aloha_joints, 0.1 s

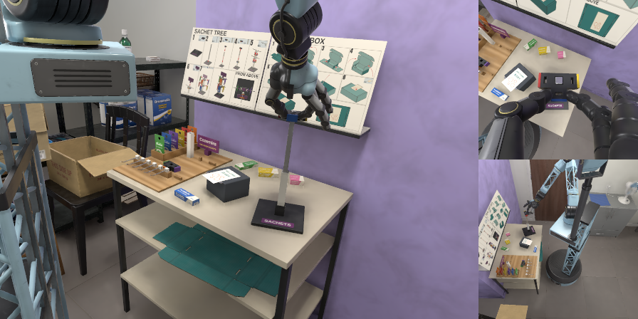R joints 58 46 53 136 43 -3 -25, 598 33 355, 38 45 -81, 79 -62 2, 23, tips 0 -23 175, 30 97 176, 0 23 177, -30 95 176. Torso joints 731. Base. Camera 111 -694 552, 39 84 -37, 92 -39 7
[1.013, 0.808, 0.933, 2.367, 0.749, -0.047, -0.440, 0.15, 0.000, -0.023, 0.175, 0.030, 0.097, 0.176, 0.000, 0.023, 0.177, -0.030, 0.095, 0.176, 0.731, 0.000, 0.000, 0.000]

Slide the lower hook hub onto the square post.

[1.014, 0.913, 0.923, 2.361, 0.704, -0.124, -0.461, 0.06, 0.000, -0.002, 0.166, 0.030, 0.097, 0.176, 0.000, -0.009, 0.162, -0.030, 0.095, 0.176, 0.731, 0.000, 0.000, 0.000]
